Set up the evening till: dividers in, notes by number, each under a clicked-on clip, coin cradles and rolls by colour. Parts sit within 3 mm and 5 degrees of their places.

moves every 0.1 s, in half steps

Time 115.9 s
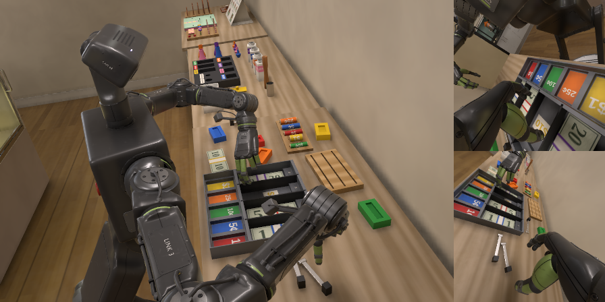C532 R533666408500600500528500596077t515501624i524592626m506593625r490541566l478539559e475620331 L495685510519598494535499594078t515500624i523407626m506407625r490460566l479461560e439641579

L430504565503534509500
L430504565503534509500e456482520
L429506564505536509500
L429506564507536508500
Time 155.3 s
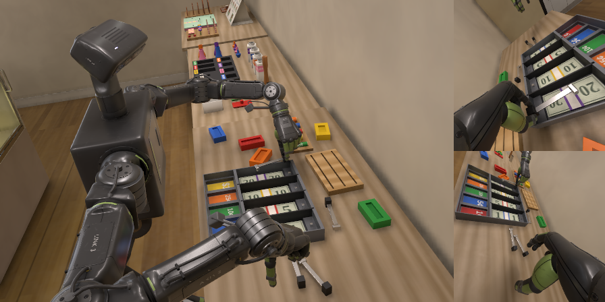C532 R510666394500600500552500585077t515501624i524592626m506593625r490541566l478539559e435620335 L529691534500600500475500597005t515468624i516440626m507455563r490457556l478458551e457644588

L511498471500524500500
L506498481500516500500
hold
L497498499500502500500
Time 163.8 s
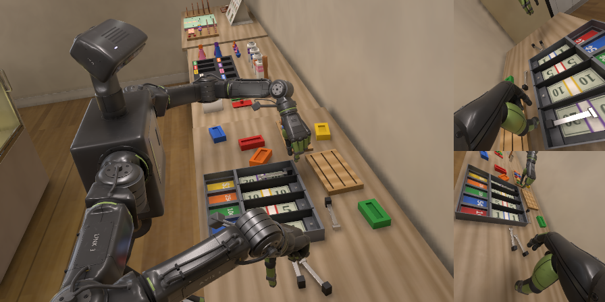C532 R510666394500600500552500585077t515501624i524592626m506593625r490541566l478539559e434620335 L535684524500600499466501594016t515475624i515432625m506457574r490460566l479461559e464643584

L519504465500462500500
L521504465500462500500
L521506463500462500500
L519504464500462500500
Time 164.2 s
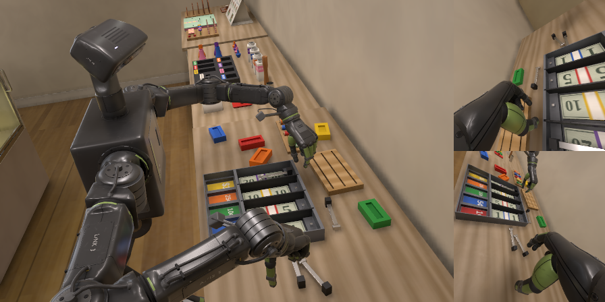C532 R510666394500600500552500585077t515501624i524592626m506593625r490541566l478539559e434620335 L539686517500600499444501583016t515475624i515432625m506457574r490460566l479461559e466643581

L519504465502462499500
L521504465501462497500
L519506465500462500500
L519504464500462500500
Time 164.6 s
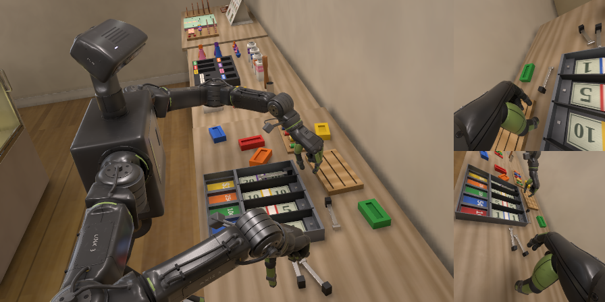C532 R510666394500600500552500585077t515501624i524592626m506593625r490541566l478539559e434620335 L545687508500600500420500560016t515475624i515432625m506457574r490460566l479461559e471644577

L519504465500462500500e529502468
L519506465500460500500e530504464
L519504465500460500500e528508460
L519504465500462500500e530510453
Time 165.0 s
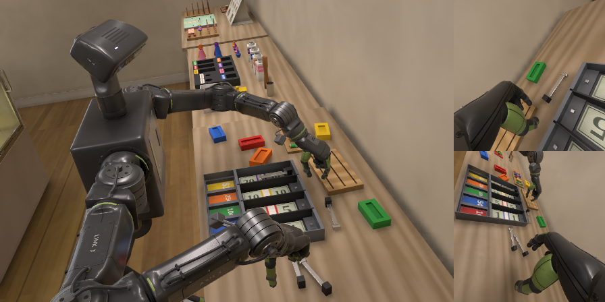C532 R510666394500600500552500585077t515501624i524592626m506593625r490541566l478539559e434620335 L549689500500600500406500535016t515475624i515432625m506457574r490460566l479461559e477645569

L519506465500462500500e532508448
L519506465500462500500
L520502467502464499500
L517502471502468499500
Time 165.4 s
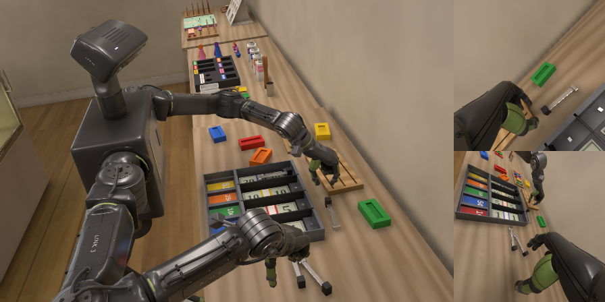C532 R510666394500600500552500585077t515501624i524592626m506593625r490541566l478539559e434620335 L554690492500600500400500508016t515475624i515432625m506457574r490460566l479461559e484647558

L512502479500476500500
L506502487500482500500
L502500495
hold
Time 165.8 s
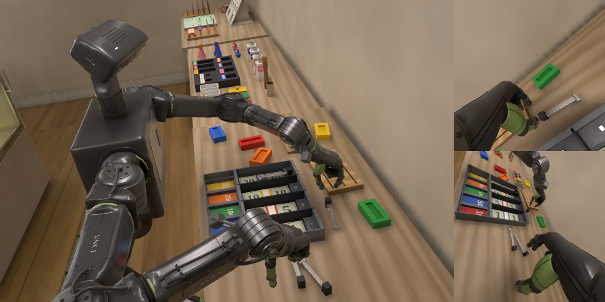C532 R510666394500600500552500585077t515501624i524592626m506593625r490541566l478539559e434620335 L556691490500600500400500497016t515475624i515432625m506457574r490460566l479461559e486648551

hold
hold
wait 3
L496516501
L496534501
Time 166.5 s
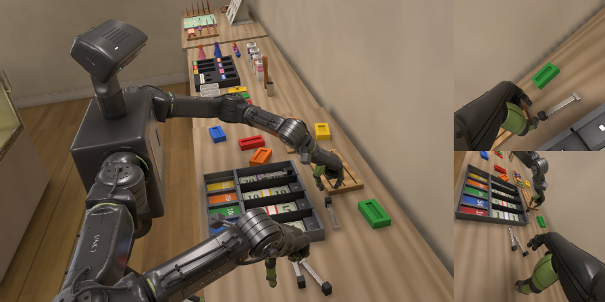C532 R510666394500600500552500585077t515501624i524592626m506593625r490541566l478539559e434620335 L556693490500600501400500497016t515475624i515432625m506457574r490460566l479461559e486648551

L496550501498502501500
L499556503
L497550503
L496532501499500498500
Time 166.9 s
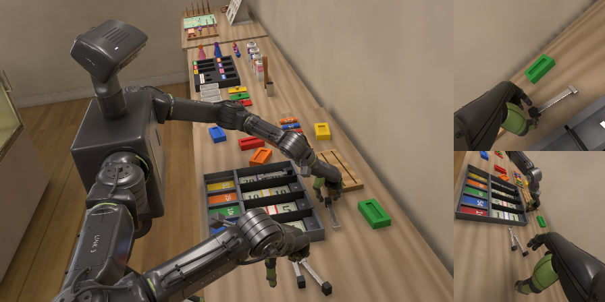C532 R510666394500600500552500585077t515501624i524592626m506593625r490541566l478539559e434620335 L556704490499600500400499498016t515475624i515432625m506457574r490460566l479461559e484654550

L496514501
L498502501
hold
Lt500495500i500505500
hold
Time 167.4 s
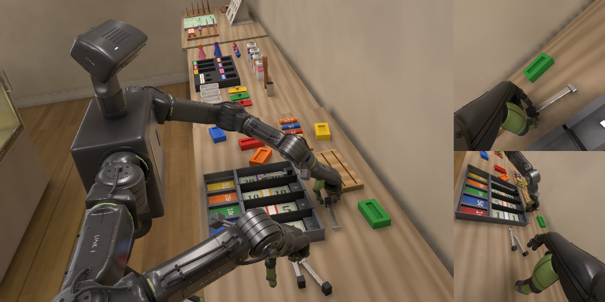C532 R510666394500600500552500585077t515501624i524592626m506593625r490541566l478539559e434620335 L556706490500600500400500498012t515473624i515434626m506457574r490460566l479461559e483655550

Li500505500
Lt499496500i500505500
Lt499496500i500505500
Li500506500
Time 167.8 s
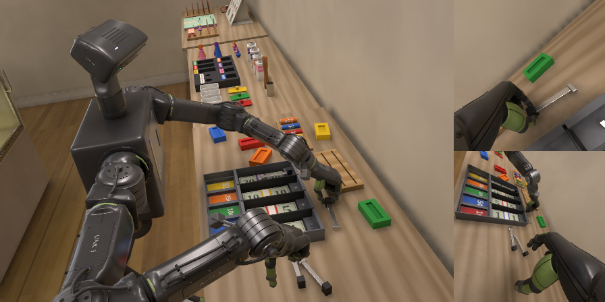C532 R510666394500600500552500585077t515501624i524592626m506593625r490541566l478539559e434620335 L556706490500600500400500498006t515469625i515438626m506457574r490460566l479461559e483655550

Lt500497499i500504499
Lt501490497i502511496m500500497r500500498l500499499
Lt502483494i503516493r500500497l501500497
Lt502481493i503517493m500500497
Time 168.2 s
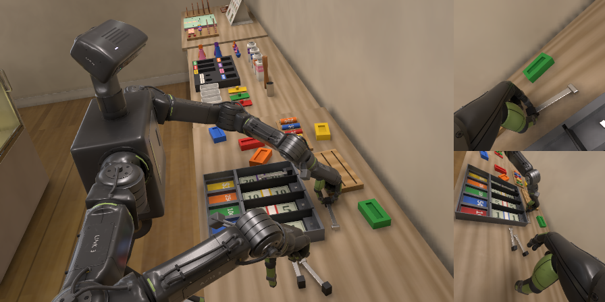C532 R510666394500600500552500585077t515501624i524592626m506593625r490541566l478539559e434620335 L556706490500600500400500498004t515468624i516440625m506457572r490460564l479461557e483655550

Lt502481493i503518493m500500497r500500497l501499497
Lt502482494m500500497r500500497l501500497
Lm500500497
Lm500500497r500500497l500500498
hold
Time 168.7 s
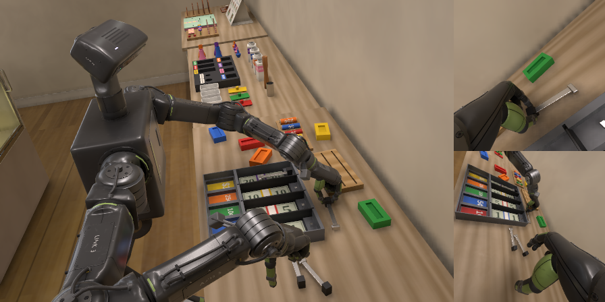C532 R510666394500600500552500585077t515501624i524592626m506593625r490541566l478539559e434620335 L556706490500600500400500498004t515468624i516440625m507456568r490460560l480461554e483655550

L499488503m500500497r500499497l500499498
L499472503e508482504
L498448501m500500497l500499499e512470504
L496424501r499499498
